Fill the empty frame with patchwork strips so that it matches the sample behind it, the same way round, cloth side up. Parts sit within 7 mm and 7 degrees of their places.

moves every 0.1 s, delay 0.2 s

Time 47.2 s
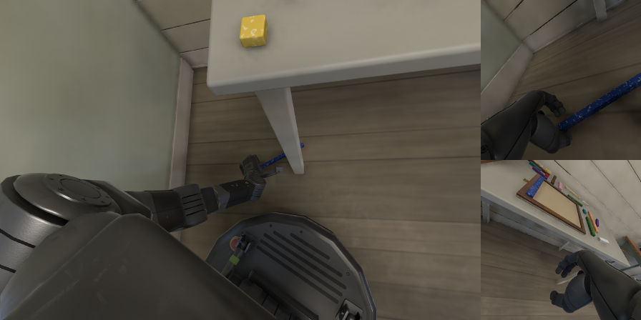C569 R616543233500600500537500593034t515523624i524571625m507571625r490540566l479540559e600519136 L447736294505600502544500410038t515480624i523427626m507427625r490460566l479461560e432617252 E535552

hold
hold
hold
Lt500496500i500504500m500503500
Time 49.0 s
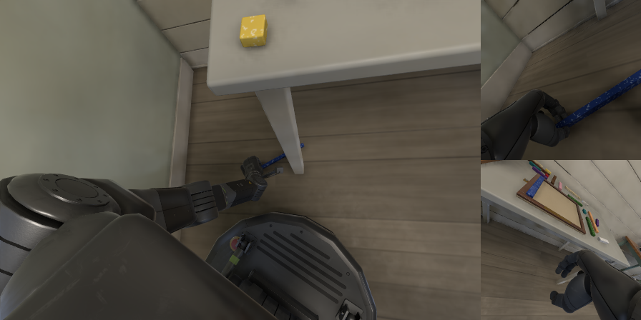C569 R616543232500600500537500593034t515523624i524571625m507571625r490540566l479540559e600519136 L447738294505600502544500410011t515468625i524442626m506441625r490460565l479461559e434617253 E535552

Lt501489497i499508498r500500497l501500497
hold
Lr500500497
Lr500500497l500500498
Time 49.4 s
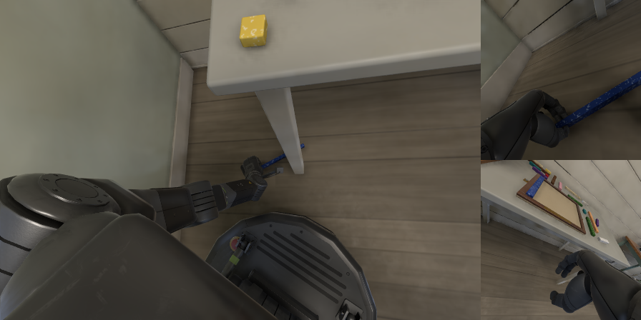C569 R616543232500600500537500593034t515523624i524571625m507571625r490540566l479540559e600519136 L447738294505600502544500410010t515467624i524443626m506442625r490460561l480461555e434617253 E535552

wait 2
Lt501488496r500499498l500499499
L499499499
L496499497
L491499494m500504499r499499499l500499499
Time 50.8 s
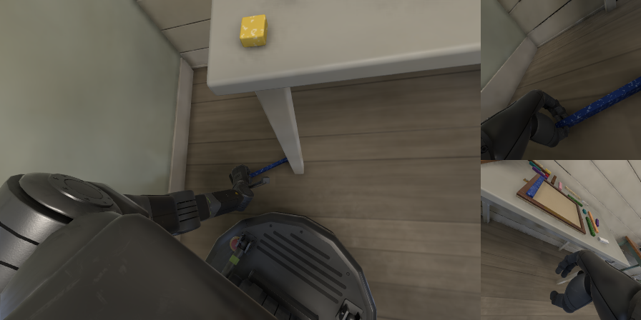C569 R616543233500600500537500593034t515523624i524571625m507571625r490540566l479540559e600519136 L432738284505600502544500410010t515467624i524443626m507442625r490457556l478458551e421615247 E535552

L484500489
L489500493
hold
hold
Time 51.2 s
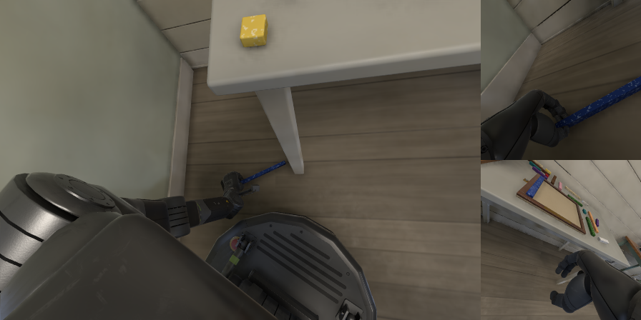C569 R616543233500600500537500593034t515523624i524571625m507571625r490540566l479540559e600519136 L424738279505600502544500410010t515467624i524443626m507442625r490457556l478458551e418615245 E535552

L500499500
hold
hold
Lt502491498i498506498m499503499
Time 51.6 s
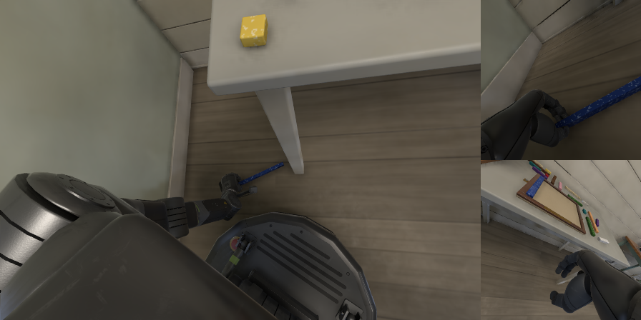C569 R617543233500600500537500593034t515523624i524571625m507571625r490540566l479540559e600519136 L423737278505600502544500410010t515467624i524443626m507442625r490457556l478458551e417614244 E535552

Lt501497499i499502499m500501499
Lt500501500i500499500m500499500
Lt500501500i501499500
Lt500502500i500498500m500498500
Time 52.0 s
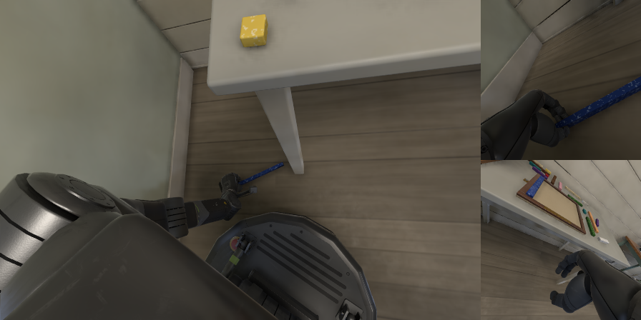C569 R616543233500600500537500593034t515523624i524571625m507571625r490540566l479540559e600519136 L423737278505600502544500410011t515468625i524442626m507441625r490457556l478458551e417614244 E535552

Lt500502500i500497500m500497500
Lt500505500i500493500m500494500r500501501l500501501
Lt500510500i500487500m500489500r500501502
Lm500490500r500502506l501502505
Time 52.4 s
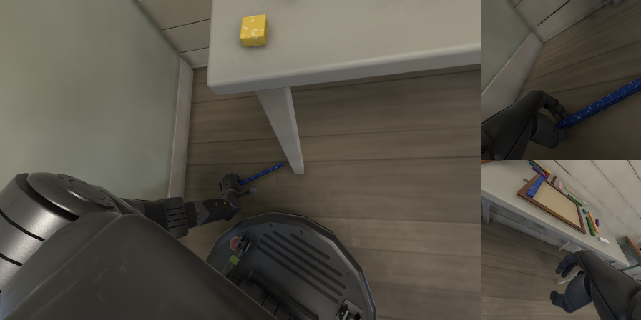C569 R616543233500600500537500593034t515523624i524571625m507571625r490540566l479540559e600519136 L423737278505600502544500410018t515471625i524439626m507438625r490457556l478459551e417614244 E535552

Lt500505500r500501504l501501504
Lr500503504
Lr500502503l501501503
Lr500501503
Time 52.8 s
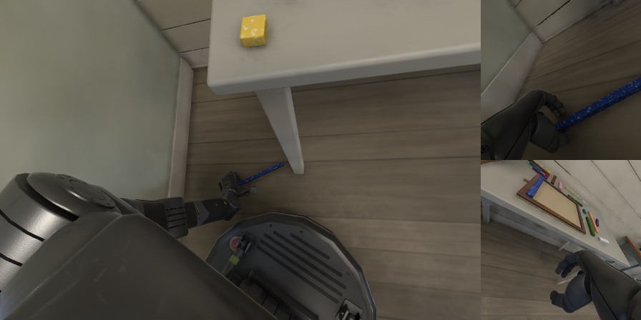C569 R616543233500600500537500593034t515523624i524571625m507571625r490540566l479540559e600519136 L423737278505600502544500410036t515479625i524428626m507428625r490460561l479460555e417614244 E535552

Lr500500502l500501503
Lr500499502
hold
Ll500499501
Lr500499501
hold
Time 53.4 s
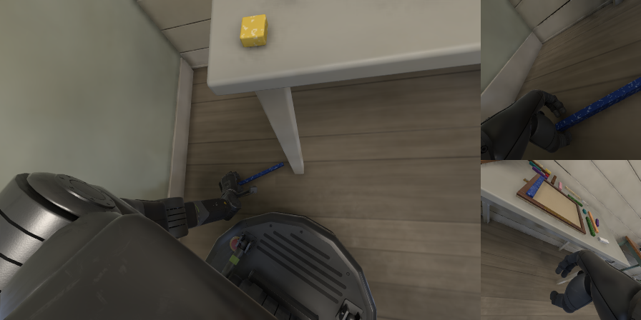C569 R616543233500600500537500593034t515523624i524571625m507571625r490540566l479540559e600519136 L423737278505600502544500410036t515479625i524428626m507428625r490460566l478461559e417614244 E535552

hold
L501500500500501500500
L506499502500502502500
L512498505499504503500
L520497509498504503500
L524498512499503503500
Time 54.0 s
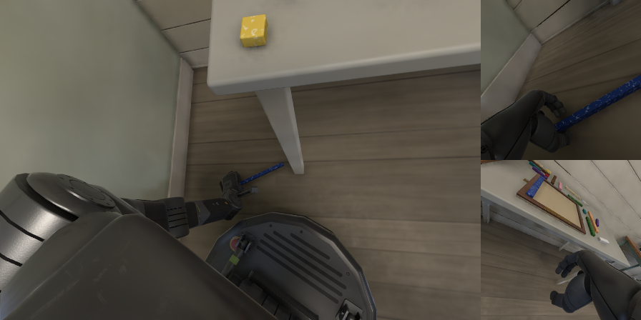C569 R616543233500600500537500593034t515523624i524571625m507571625r490540566l479540559e600519136 L426737279502600501541500409036t515479625i524428626m507428625r490459566l478461559e418615245 E535552

L528498514
L528499513500501500500
L528499513
L527499511
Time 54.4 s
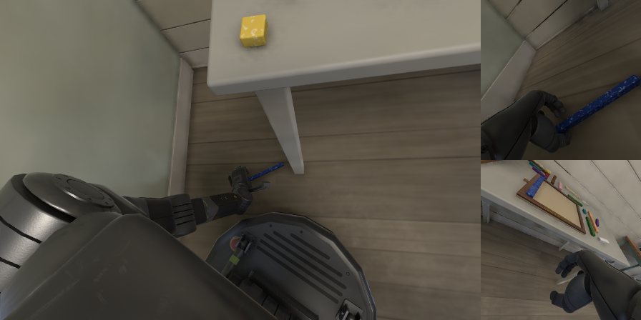C569 R616543233500600500537500593034t515523624i524571625m507571625r490540566l479540559e600519136 L436737284500600500538500408036t515479625i524428626m507428625r490459566l478461559e423616247 E535552

L521499509
L513499507
L506499506
L500498506
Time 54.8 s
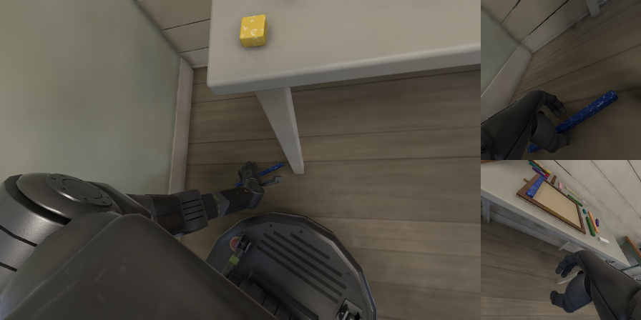C569 R616543233500600500537500593034t515523624i524571625m507571625r490540566l479540559e600519136 L445737288500600500538500408036t515479625i524428626m507428625r490459566l478461559e429617248 E535552

L497497507
L497496507
L497495507
L497495507e492498505
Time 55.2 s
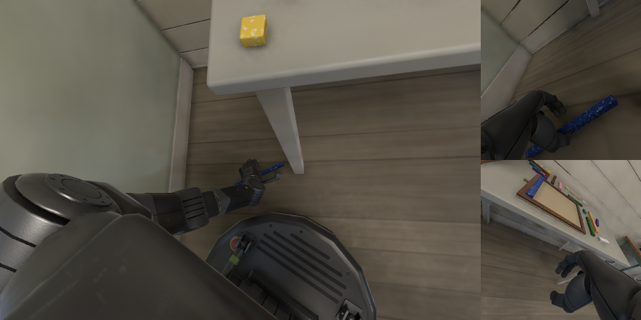C569 R616543233500600500537500593034t515523624i524571625m507571625r490540566l479540559e600519136 L445736291500600500538500408036t515479625i524428626m507428625r490459566l478461559e428617249 E535552

L497496507e494498506
L498497506
L500497500
L501496496
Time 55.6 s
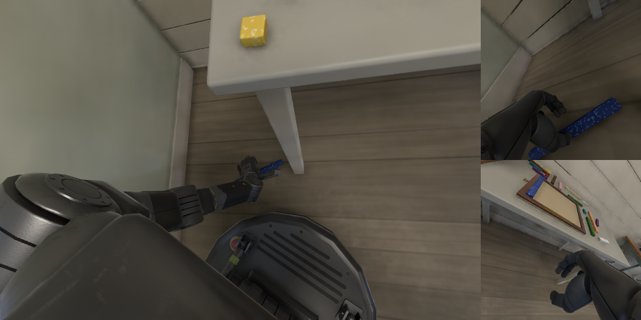C569 R616543233500600500537500593034t515523624i524571625m507571625r490540566l479540559e600519136 L443734293500600500538500408036t515479625i524428626m507428625r490459566l478461559e425616251 E535552

L502498493
L502499494
hold
L501499498
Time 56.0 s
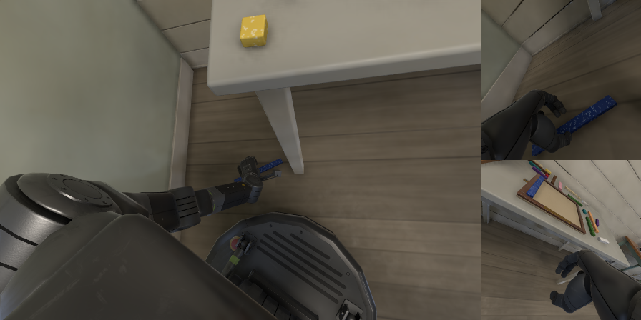C569 R616543233500600500537500593034t515523624i524571625m507571625r490540566l479540559e600519136 L444734291500600500538500408036t515479625i524428626m507428625r490459566l478461559e424616250 E535552

hold
hold
L499503500
L499507499
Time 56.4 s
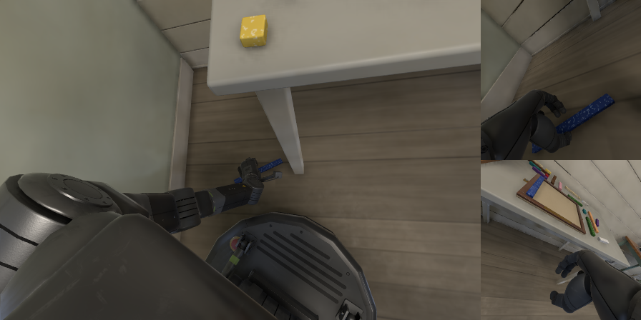C569 R616543233500600500537500593034t515523624i524571625m507571625r490540566l479540559e600519136 L444734291500600500538500408036t515479625i524428626m507428625r490459566l478461559e424616249 E535552

L499509499
L500510499
L499507501
L500505500
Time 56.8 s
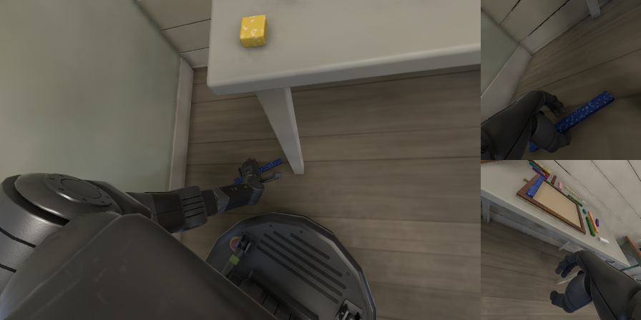C569 R616543233500600500537500593034t515523624i524571625m507571625r490540566l479540559e600519136 L444737291500600500538500408036t515479625i524428626m507428625r490459566l478461559e430617251 E535552

hold
hold
hold
Lt500496500i500505500m500503500
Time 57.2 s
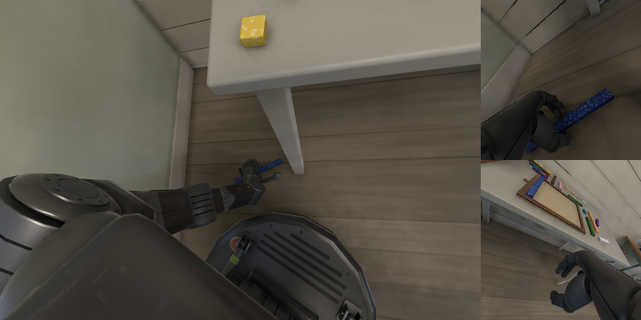C569 R616543233500600500537500593034t515523624i524571625m507571625r490540566l479540559e600519136 L444739291500600500538500408036t515479625i524428626m507428625r490459566l478461559e433617252 E535552

Lt500491500i500508500m500509500
Lt500489500m500512500
Lt500495500i499508500m500506500
Lt500498500
Lt501496498i499504498m499502498
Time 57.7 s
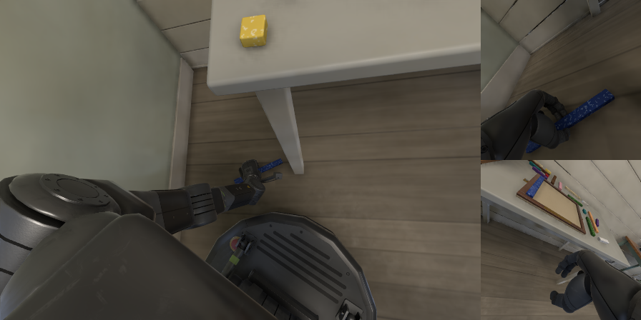C569 R616543233500600500537500593034t515523624i524571625m507571625r490540566l479540559e600519136 L444739291500600500538500408020t515471625i524436626m507436626r490459566l478461559e433617252 E535552

Lt501490497i500504498m499504498r500500497l501500498
Lt501487496i499505498m499506498
Ll501500497
Li499506498r500500497
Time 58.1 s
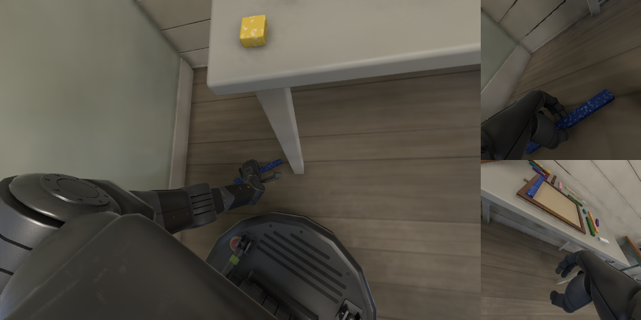C569 R616543233500600500537500593034t515523624i524571625m507571625r490540566l479540559e600519136 L444739291500600500538500408019t515470624i524437626m506437625r490459564l479461558e433617252 E535552

Ll500500498
Lr500500497l500500498
hold
Lr500500497l500499498
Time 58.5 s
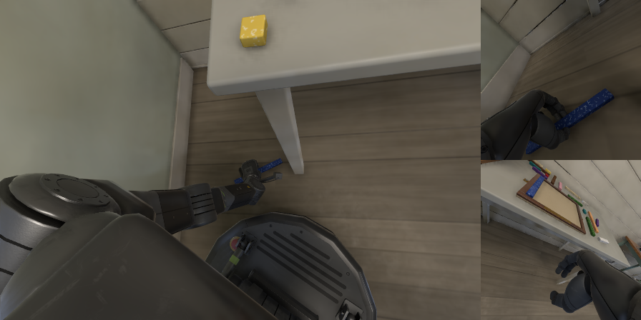C569 R616543233500600500537500593034t515523624i524571625m507571625r490540566l479540559e600519136 L444739291500600500538500408018t515470624i524437625m506437625r490460560l479460555e433617252 E535552

hold
Lr500499497l500499498
L500499500
L500494500
L499488500r499499499l500499498
L497478500
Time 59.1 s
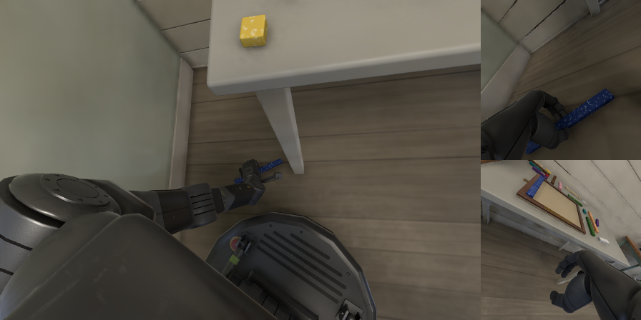C569 R616543233500600500537500593034t515523624i524571625m507571625r490540566l479540559e600519136 L444738291500600500538500408018t515470624i524437625m506437625r491459557l479459552e432617251 E535552

L495470500
L489465499500499500500r500499499
L484466498
L479468497500498500500
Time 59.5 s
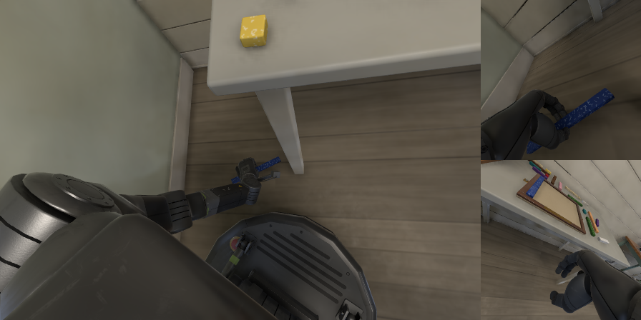C569 R616543233500600500537500593034t515523624i524571625m507571625r490540566l479540559e600519136 L442727291500600500539500408018t515470624i524437625m506437625r490458556l478458551e414613247 E535552

L476470497e462481497
L474471497500498500500e464480500
L473471498500498500500
L474472497500498499500
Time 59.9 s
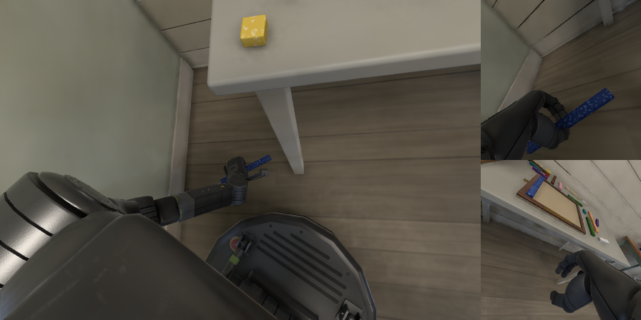C569 R617543233500600500537500593034t515523624i524571625m507571625r490540566l479540559e600519136 L433714290499600500541500409018t515470624i524437625m506437625r490458556l478458551e398606245 E535552

L475472498500498499500
L477474497500498500500
L480478498500498500500
L485484498t500489497m500506497
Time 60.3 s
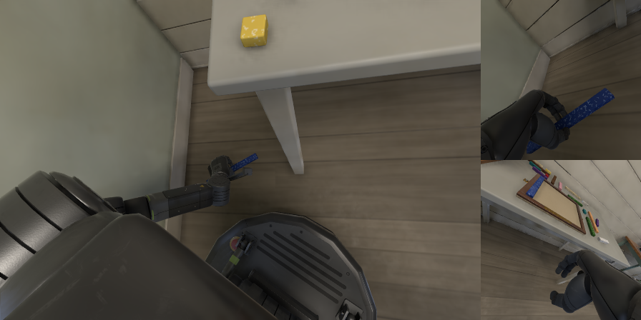C569 R617543233500600500537500593034t515523624i524571625m507571625r490540566l479540559e600519136 L423703289500600500544500410018t515470624i524437625m506437625r490458556l478458551e386596244 E535552

L491490499
L496495500
hold
hold
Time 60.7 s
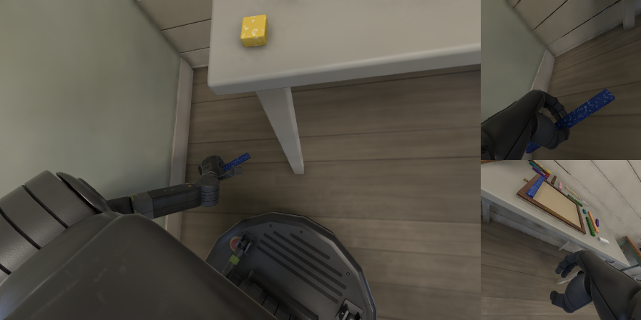C569 R617543233500600500537500593034t515523624i524571625m507571625r490540566l479540559e600519136 L418699288500600500545500410018t514470624i524437625m506437625r490458556l478458551e381592244 E535552

hold
R499496499 L501497500
R498490498501500500500e499492498 L501492502501500500500e503497488
R498482498e499484496 L501484503e507492477
R498475497501500499500e501478497 L501478502501500499500e510486471
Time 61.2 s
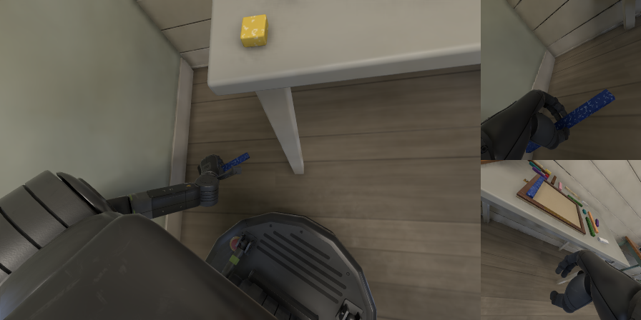C569 R616543233500600500537500593034t515523624i524571625m507571625r490540566l479540559e600519136 L419698289500600500544500410018t514470624i524437625m506437625r490458556l478458551e382592243 E535552

R499472498501500499500e505481500 L501474501e510483471
R499469499e509488505 L500470501e509481471
R499471500e512498510 L500471501501499500500e508481476
R499475500e515515518 L500475500e508482481
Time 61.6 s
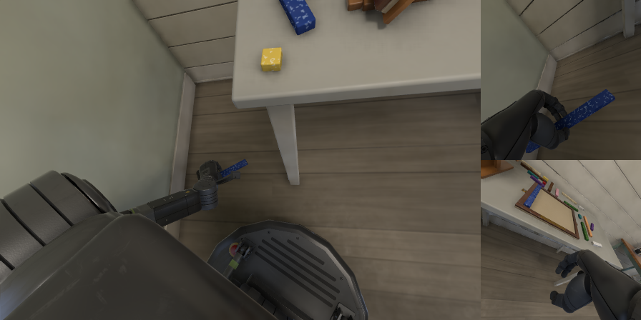C568 R621547237501600502539498592034t515523624i524571625m507571625r490540566l479540559e604527142 L425703300501600501542501409018t514470624i524437625m506437625r490458556l478458551e390601242 E535552

R500479500e511513517 L500479499e509483485
R500479500e506503514 L499479500e509483486
R499478499e502493509 L499478500e509482486
R499477500e500488507 L499478499e509482487
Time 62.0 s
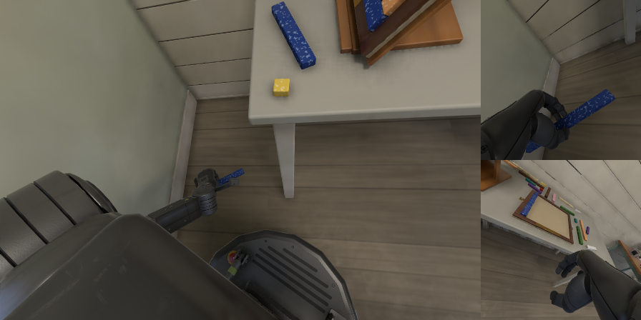C566 R625552242501600501540498592034t515523624i524571625m507571625r490540566l479540559e611545153 L431708308501600502542501409018t514470624i524437625m506437625r490458556l478458551e397608244 E535552

R499478501e499485505 L499479499e509482487
R499479501e498483504 L499479499e509482488
R500479501e498482504 L500479499499500500500e509482488
R500479501e498482503 L499479499e510482488
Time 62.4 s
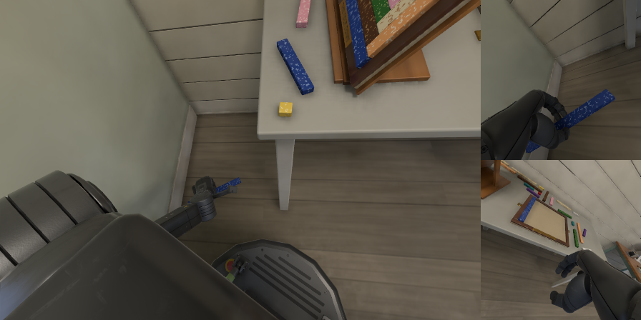C563 R630557248501600501541498591034t515523624i524571625m507571625r490540566l479540559e615555162 L436713316501600502541501409018t514470624i524437625m506437625r490458556l478458551e406616247 E535552

R499480501e497482503 L499480498e511483487
R500481501499500500500e497481502 L499480498500500501500e512483487
R500483502e497481501 L498482498e515483488
R500488502e496482499 L498488498e517485490
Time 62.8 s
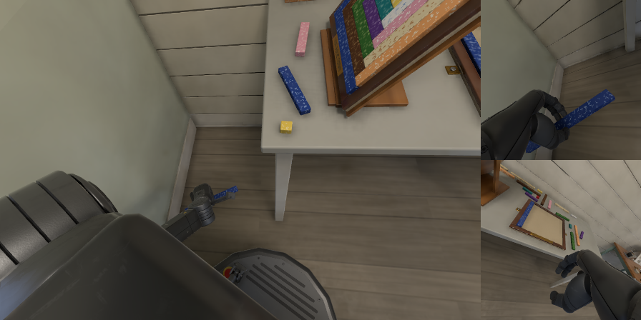C561 R634561253501600501542499591034t515523624i524571625m507571625r490540566l479540559e617558168 L440716321501600501540501408018t514470624i524437625m506437625r490458556l478458551e414619248 E535552

R500495502499500501500e497490499 L498494498499500500500e517492490
R500500501e499498500 Le511499492
L500500500
hold
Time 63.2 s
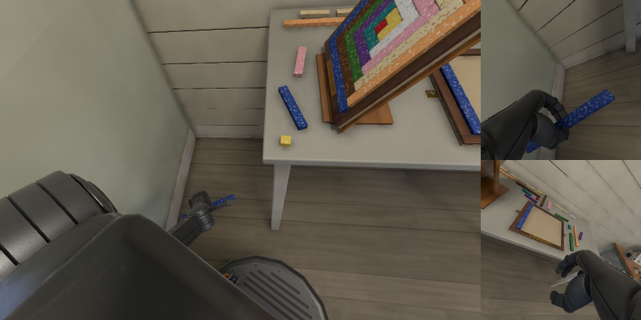C559 R637566257500600500542501591034t515523624i524571625m507571625r490540566l479540559e618561171 L442721324500600500540500408018t514470624i524437625m506437625r490458556l478458551e423623248 E535552

hold
hold
B500499501
B500495504
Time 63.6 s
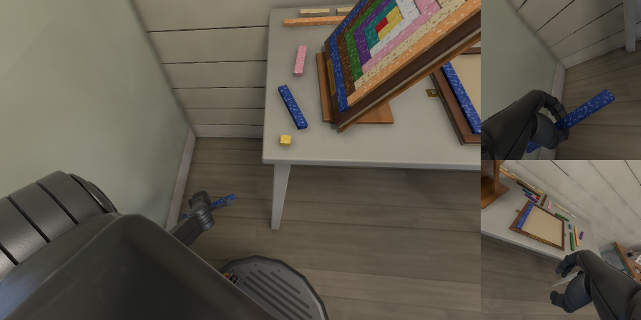C560 R637565257500600500542500591034t515523624i524571625m507571625r490540566l479540559e618560171 L442721324500600500540500408018t514470624i524437625m506437625r490458556l478458551e423623247 E535552

B499489508
B499483512
B499477516
B499472521
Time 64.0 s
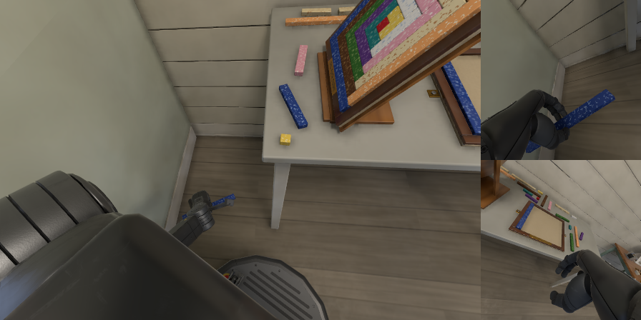C560 R637565256500600499542500591034t515523624i524571625m507571625r490540566l479540559e619560170 L442721324500600500540500408018t514470624i524437625m506437625r490458556l478458551e423623247 E535552

B498467525
B498463528
B498457532
B498453535
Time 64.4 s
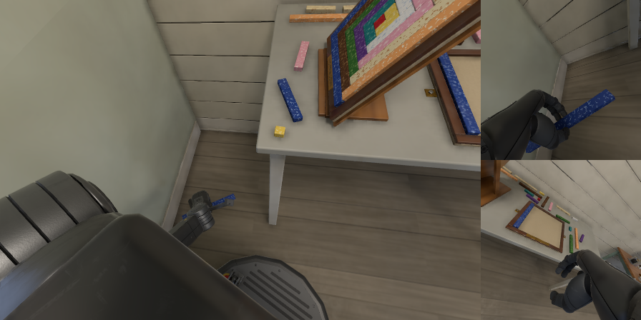C560 R637565256500600500542500591034t515523624i524571625m507571625r490540566l479540559e619560171 L442721324500600500540500408018t514470624i524437625m506437625r490458556l478458551e423623247 E535552

B498449538
B499444541
B499440544
B499437547
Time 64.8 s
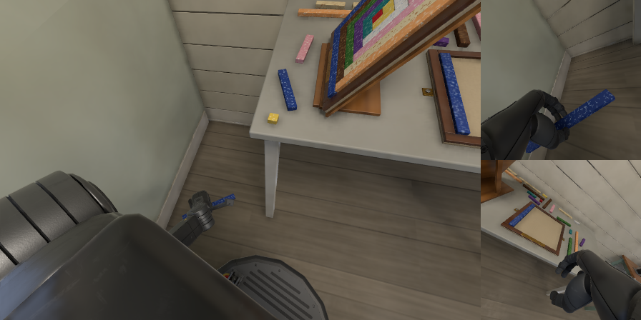C560 R637565257500600500542500591034t515523624i524571625m507571625r490540566l479540559e619560171 L443721324500600500540500408018t514470624i524437625m506437625r490458556l478458551e423623247 E535552

B498434549
B498432550
R500499501 B498430552
B499429554
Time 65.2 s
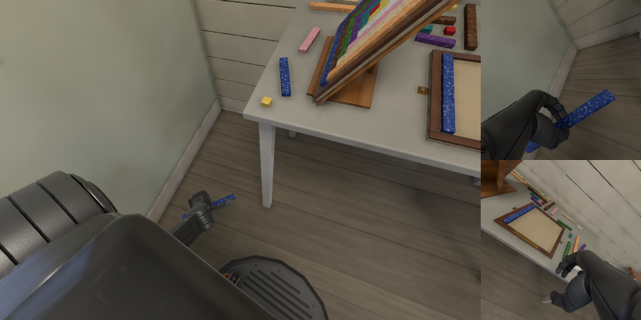C560 R637565257500600500542500591034t515523624i524571625m507571625r490540566l479540559e619560171 L442721324500600500540500408018t514470624i524437625m506437625r490458556l478458551e423623247 E535552

B499426555
B499426554
B499425555
B499425556
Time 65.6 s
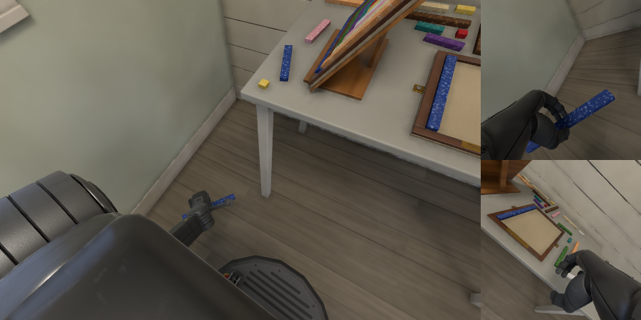C560 R637565257500600500542500591034t515523624i524571625m507571625r490540566l479540559e618560171 L442721324500600500540500408018t514470624i524437625m506437625r490458556l478458551e423623248 E535552

B499426555
B499427555
B499428554
B498430552
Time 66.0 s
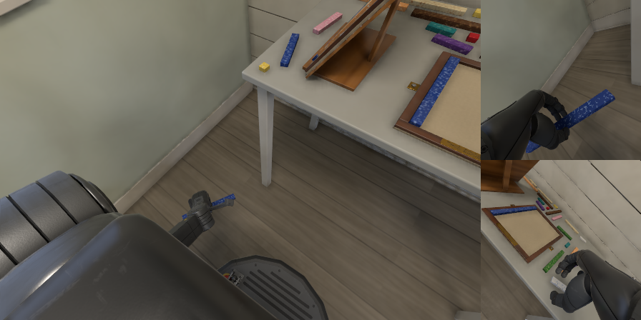C560 R637565257500600500542500591034t515523624i524571625m507571625r490540566l479540559e618561171 L442721324500600500540500408018t514470624i524437625m506437625r490458556l478458551e423623248 E535552

B498432550
B498435548
B499438546
B499442544
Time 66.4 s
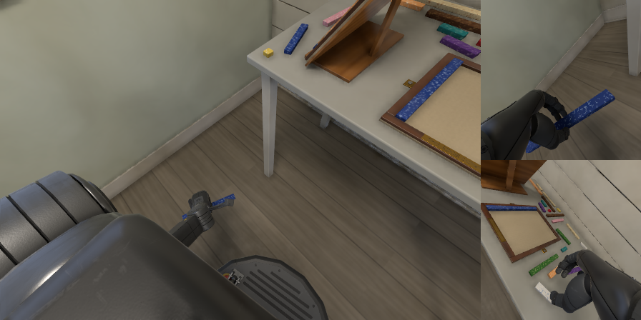C560 R637565257500600500542500591034t515523624i524571625m507571625r490540566l479540559e618561171 L442721324500600500540500408018t514470624i524437625m506437625r490458556l478458551e423623248 E535552

B499445541
B498449538
B498454534
B498458531
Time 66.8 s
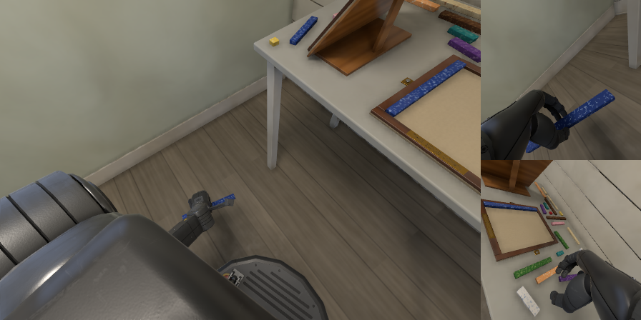C560 R636565257500600500542500591034t515523624i524571625m507571625r490540566l479540559e618560171 L442721324500600500540500408018t514470624i524437625m506437625r490458556l478458551e422623248 E535552

B498463528
B499468524
B499473520
B499479516
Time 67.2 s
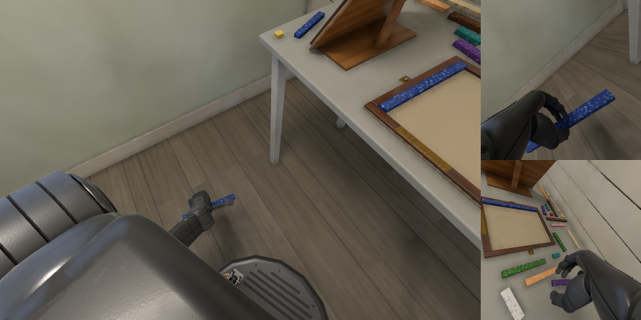C560 R636565257500600500542500591034t515523624i524571625m507571625r490540566l479540559e618561172 L442721324500600500540500408018t514470624i524437625m506437625r490458556l478458551e422623248 E535552

B499484512
B499490508
hold
hold
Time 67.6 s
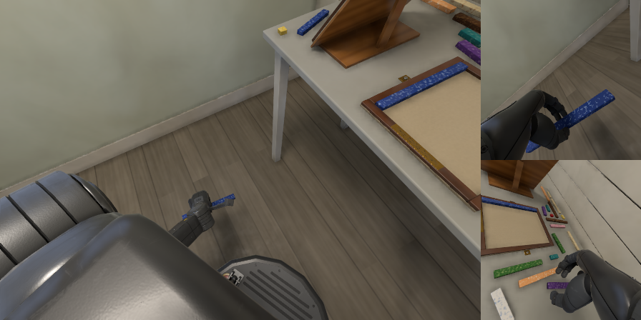C560 R636565257500600500542500591034t515523624i524571625m507571625r490540566l479540559e618561172 L442721324500600500540500408018t514470624i524437625m506437625r490458556l478458551e422623248 E535552

hold
hold
hold
hold
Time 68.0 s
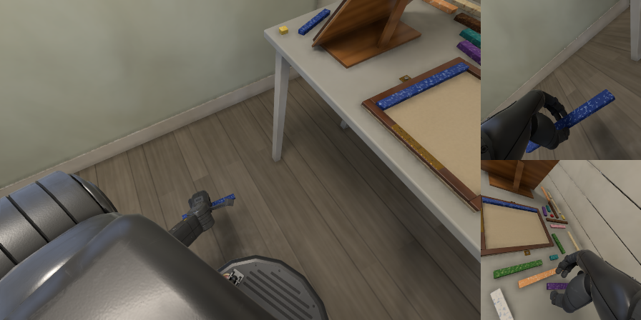C560 R637565257500600500542500591034t515523624i524571625m507571625r490540566l479540559e618560171 L442721324500600500540500408018t514470624i524437625m506437625r490458556l478458551e423623247 E535552

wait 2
E493499
E471495
E440489
E412485
